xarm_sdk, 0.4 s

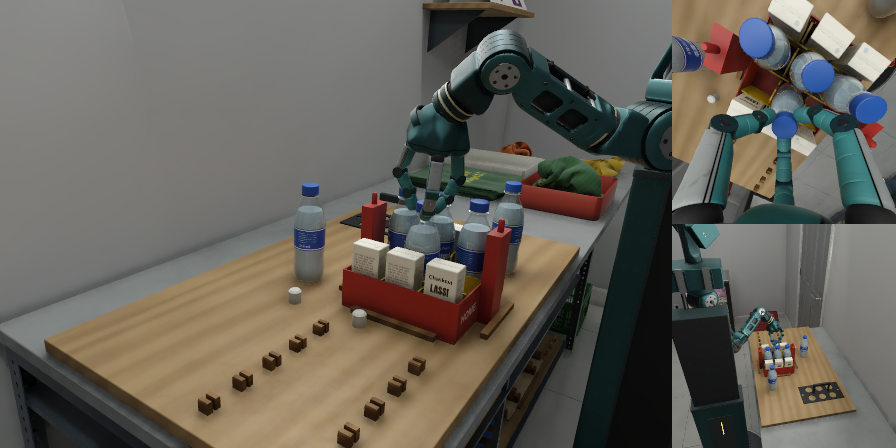R 305 -378 200, -8 -12 -99, 5 99 -12, 26, tips 0 -20 152, 19 11 152, -19 11 152. Base. Camera 1046 -82 434, -80 -50 -32, -54 84 3
arm.set_servo_cartesian([304.7, -377.6, 200.0, -173.1, -4.0, 176.9])
arm.set_gripper_position(148)
arm.move_thumb(0.0, -19.7, 152.1)
arm.move_index(19.0, 11.0, 151.9)
arm.move_middle(-18.9, 10.9, 152.2)
base.move(0.0, 0.0, 0.0)

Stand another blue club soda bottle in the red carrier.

arm.set_servo_cartesian([304.9, -377.5, 198.4, -173.2, -4.0, 176.9])
arm.set_gripper_position(223)
arm.move_thumb(0.0, -29.8, 152.1)
arm.move_index(26.9, 15.5, 152.0)
arm.move_middle(-26.7, 15.4, 152.1)
base.move(0.1, 0.0, 0.0)
